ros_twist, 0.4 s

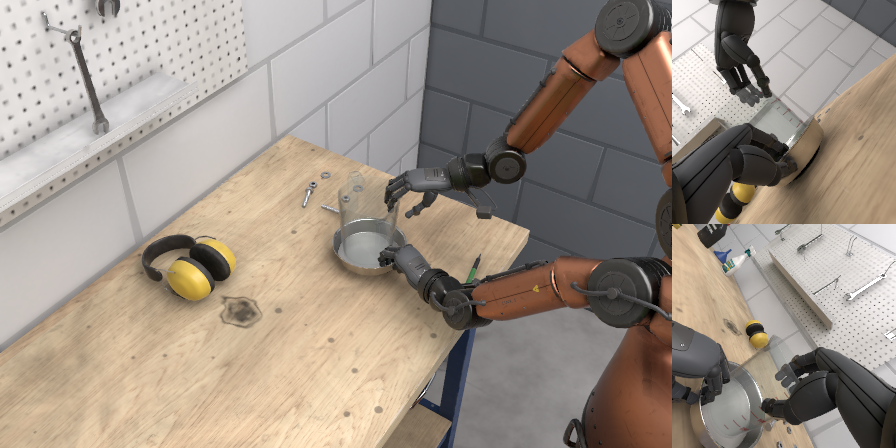R 372 -527 1033, 44 -17 -88, 87 -13 47, 26, tips 13 20 105, 18 58 105, 4 59 105, -11 59 102. L 388 -481 929, 28 -61 -74, -33 67 -67, 0, tips 13 -39 103, 17 -51 105, 3 -51 104, -11 -55 102. Camera 680 455 1888, -14 -74 -66, -98 18 0

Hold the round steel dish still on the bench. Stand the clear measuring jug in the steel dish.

right_twist: {linear: {x: -0.004, y: 0.000, z: 0.044}, angular: {x: 0.00, y: 0.00, z: 0.00}}
right_gripper: {position: 0.050}
right_thumb: {thumb_x: 0.000, thumb_y: -0.029, thumb_z: 0.001}
right_index: {index_x: 0.000, index_y: 0.030, index_z: 0.000}
right_middle: {middle_x: 0.000, middle_y: 0.031, middle_z: 0.000}
right_ring: {ring_x: 0.000, ring_y: 0.031, ring_z: 0.000}
left_twist: {linear: {x: -0.001, y: 0.005, z: 0.007}, angular: {x: 0.00, y: 0.00, z: 0.00}}
left_gripper: {position: 0.001}
left_thumb: {thumb_x: -0.003, thumb_y: 0.015, thumb_z: 0.006}
left_index: {index_x: 0.000, index_y: -0.019, index_z: 0.005}
left_middle: {middle_x: 0.000, middle_y: -0.006, middle_z: 0.000}
left_ring: {ring_x: 0.000, ring_y: -0.005, ring_z: 0.001}
